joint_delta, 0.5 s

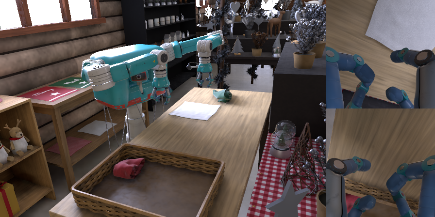R joints 88 47 -64 114 98 -96 88, 382 -119 1004, 0 0 -100, 100 -3 0, 38, tips 0 -27 120, 19 0 91, 0 24 123, -19 0 91. L joints 89 68 -71 122 -77 89 -109, 381 224 1002, 0 0 -100, -100 3 0, 37, tips 0 27 120, 19 0 91, 0 -23 123, -19 0 91. Torso joints 416. Base. Camera 1272 -970 1445, -67 65 -36, 71 70 -7

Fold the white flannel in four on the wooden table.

R500499500500499501500499t500500500i500500500m500500500r500500500 L499503500503500499502501t500499500i500500500m500500500r500500500 B476493556
